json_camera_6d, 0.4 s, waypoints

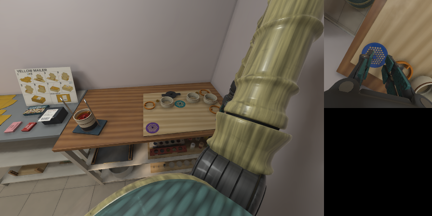R 440 41 828, -2 73 68, -42 -62 66, 33. Base. Head -44 43. Camera 677, 0 -73 -68
{"arm": {"position": [0.440, 0.041, 0.828], "rotation": [-0.909, 0.273, -0.316, -0.417, -0.624, 0.661], "gripper": 0.033}, "base": [0.000, 0.000, 0.000], "head": [-0.767, 0.751]}

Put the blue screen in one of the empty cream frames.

{"arm": {"position": [0.463, 0.051, 0.838], "rotation": [-0.916, 0.268, -0.300, -0.402, -0.626, 0.669], "gripper": 0.033}, "base": [0.000, 0.000, 0.000], "head": [-0.766, 0.751]}
